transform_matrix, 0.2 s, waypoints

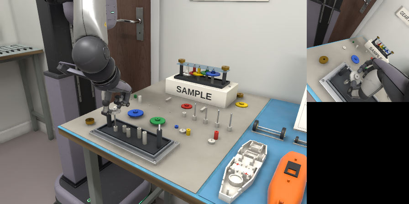R 403 -258 67, -14 -1 -99, -9 100 0, 16, tips 14 20 91, 14 58 92, 6 38 53, -8 36 47. Base. Camera 822 -649 342, -55 73 -40, 80 60 0
matrix: -0.986 -0.091 -0.136 0.403 -0.090 0.996 -0.013 -0.258 0.137 0.000 -0.991 0.067; gripper: 0.016; thumb: 0.014 0.020 0.091; index: 0.014 0.058 0.092; middle: 0.006 0.038 0.053; ring: -0.008 0.036 0.047
base: 0.000 0.000 0.000

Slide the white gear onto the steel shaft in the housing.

matrix: -0.986 -0.091 -0.138 0.402 -0.090 0.996 -0.013 -0.257 0.139 0.000 -0.990 0.064; gripper: 0.000; thumb: 0.014 0.026 0.088; index: 0.015 0.049 0.088
